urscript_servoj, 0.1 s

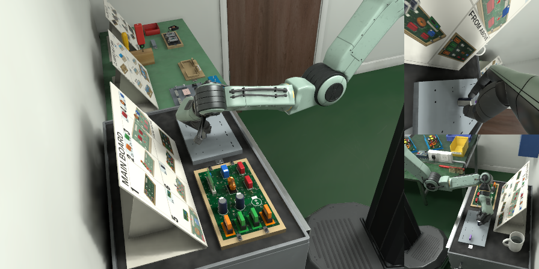R joints -19 32 74 -49 -101 34, 666 33 39, -32 -42 -85, 79 -61 0, 8, tips 19 36 149, 21 74 151, 8 52 89, -13 48 80. Torso joints 778. Camera 639 934 710, 2 -79 -61, -100 3 -8
servoj([-0.3346, 0.5525, 1.2835, -0.8525, -1.7715, 0.5907])
rq_move(237)
set_thumb([0.019, 0.036, 0.149])
set_index([0.021, 0.074, 0.151])
set_middle([0.008, 0.052, 0.089])
set_ring([-0.013, 0.048, 0.080])
set_torso([0.778])

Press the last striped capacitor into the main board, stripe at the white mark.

rq_move(255)
set_thumb([0.021, 0.053, 0.143])
set_index([0.023, 0.059, 0.145])
set_middle([0.008, 0.052, 0.086])
set_ring([-0.013, 0.048, 0.076])
